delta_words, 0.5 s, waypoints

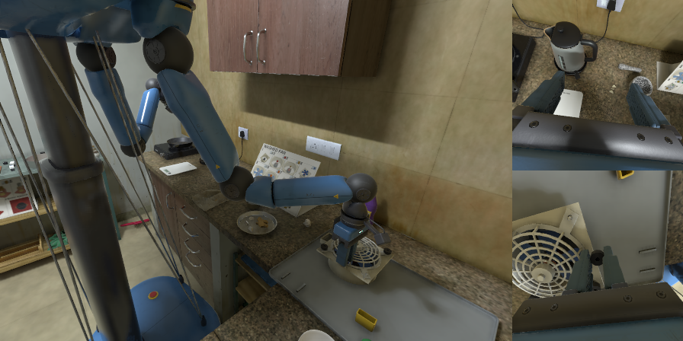R 265 484 528, 0 100 0, -79 0 -61, 20. L -370 239 1317, 53 71 47, 67 0 -75, 94. Base. Camera 1326, 1 39 92, 100 -3 0

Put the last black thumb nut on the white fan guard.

R right 56 up 9 near 26 ccw 28 close 3 L right 0 B500500500
